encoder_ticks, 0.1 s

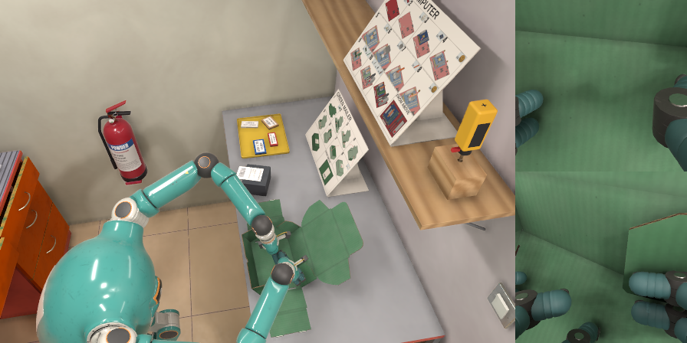R joints 100 35 -55 74 -100 62 -59, 649 71 37, 25 56 -79, 46 -78 -42, 40, tips 0 -29 130, 12 27 130, -12 28 131. L joints 131 54 -107 92 -85 64 -21, 600 129 20, 22 3 -98, 9 -100 -1, 91, tips 0 54 146, 12 -52 147, -12 -56 145. Torso joints 357. Base. Camera 489 -702 1404, 5 68 -73, 99 -13 -5
3183,2451,1421,2891,910,2750,1378,40,0,-29,130,12,27,130,-12,28,131,3541,2667,833,3099,1086,2773,1814,91,0,54,146,12,-52,147,-12,-56,145,357,0,0,2048

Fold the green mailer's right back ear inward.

3169,2494,1460,2901,1013,2796,1214,40,0,-29,130,12,28,131,-12,29,131,3529,2662,828,3096,1079,2763,1818,89,0,54,146,12,-52,147,-12,-52,147,356,0,0,2048
